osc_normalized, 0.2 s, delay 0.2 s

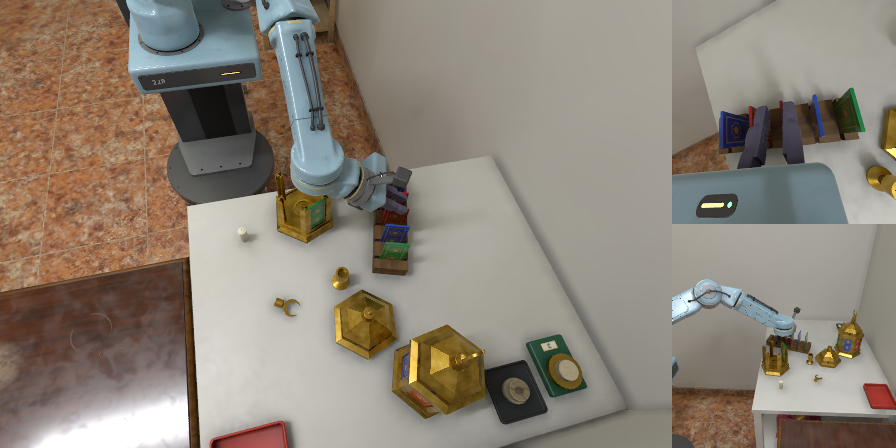R 713 413 113, 25 79 -55, 95 -31 0, 16. Camera 1030 180 707, -45 15 -88, 24 97 5

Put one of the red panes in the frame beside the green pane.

[0.001, 0.002, -0.007, 0.000, 0.000, 0.000, 0.55]
